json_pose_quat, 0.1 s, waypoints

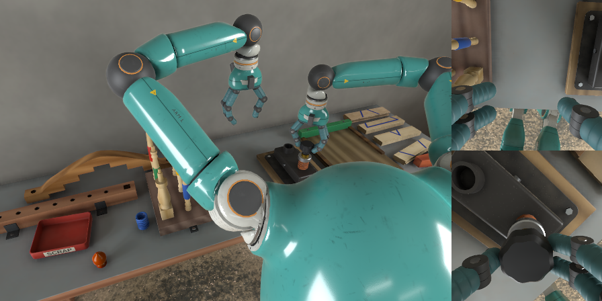R 453 -61 157, 0 0 -100, -54 -84 0, 38, tips 0 -29 145, 12 26 146, -12 26 146. L 431 159 298, 1 -1 -100, 23 -97 1, 54, tips 0 36 146, 12 -35 147, -12 -35 147. Base. Camera -301 307 742, 79 -10 -61, -13 -99 0
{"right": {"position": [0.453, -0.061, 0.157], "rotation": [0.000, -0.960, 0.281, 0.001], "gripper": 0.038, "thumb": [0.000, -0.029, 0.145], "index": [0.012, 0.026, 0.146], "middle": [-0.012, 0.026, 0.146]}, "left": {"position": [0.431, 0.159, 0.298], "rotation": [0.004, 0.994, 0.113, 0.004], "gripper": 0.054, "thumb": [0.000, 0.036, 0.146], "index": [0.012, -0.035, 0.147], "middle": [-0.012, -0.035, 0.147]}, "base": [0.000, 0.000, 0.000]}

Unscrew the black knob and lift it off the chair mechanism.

{"right": {"position": [0.455, -0.063, 0.159], "rotation": [0.000, -0.999, 0.049, 0.001], "gripper": 0.023, "thumb": [0.000, -0.002, 0.135], "index": [0.012, 0.007, 0.140], "middle": [-0.012, 0.007, 0.140]}, "left": {"position": [0.430, 0.158, 0.298], "rotation": [0.005, 0.994, 0.111, 0.004], "gripper": 0.055, "thumb": [0.000, 0.037, 0.146]}}
